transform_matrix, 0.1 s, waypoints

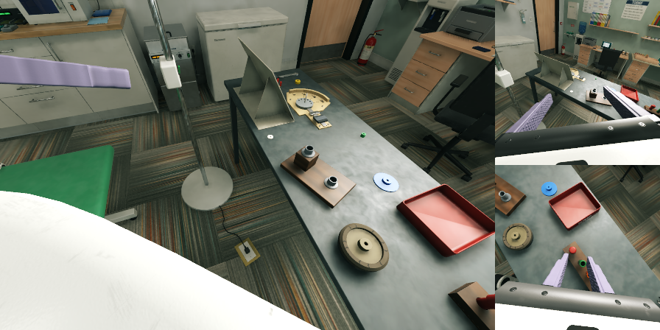R 352 -482 205, 37 3 -93, 2 -100 -2, 46. L 319 356 432, 85 -36 -39, -26 -92 28, 128. Base. Camera 140 31 571, 59 26 -77, 40 -92 0
right matrix: 0.930 0.019 0.367 0.352 0.009 -1.000 0.030 -0.482 0.368 -0.025 -0.930 0.205; gripper: 0.046
left matrix: 0.459 -0.259 0.850 0.319 0.142 -0.923 -0.358 0.356 0.877 0.285 -0.387 0.432; gripper: 0.128
base: 0.000 0.000 0.000

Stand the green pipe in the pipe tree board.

right matrix: 0.931 -0.029 0.364 0.349 -0.027 -1.000 -0.012 -0.499 0.365 0.001 -0.931 0.177
left matrix: 0.459 -0.258 0.850 0.318 0.142 -0.923 -0.357 0.357 0.877 0.285 -0.388 0.432
